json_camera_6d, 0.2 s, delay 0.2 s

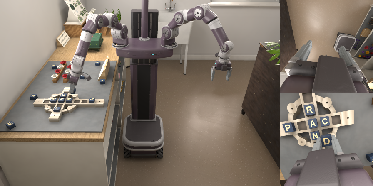R -447 -29 1539, -34 74 58, -1 -62 78, 35. L 537 -100 1563, 0 83 55, -100 -1 0, 94. Base. Camera 932, 0 -84 -55
{"right": {"position": [-0.447, -0.029, 1.539], "rotation": [-0.940, -0.263, -0.219, -0.008, -0.621, 0.784], "gripper": 0.035}, "left": {"position": [0.537, -0.100, 1.563], "rotation": [-0.006, 0.550, -0.835, -1.000, -0.006, 0.004], "gripper": 0.094}, "base": [0.000, 0.000, 0.000]}

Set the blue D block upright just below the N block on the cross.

{"right": {"position": [-0.417, 0.012, 1.514], "rotation": [-0.938, -0.274, -0.212, 0.006, -0.623, 0.782], "gripper": 0.025}, "left": {"position": [0.537, -0.100, 1.563], "rotation": [-0.006, 0.550, -0.835, -1.000, -0.006, 0.003], "gripper": 0.094}, "base": [0.000, 0.000, 0.000]}
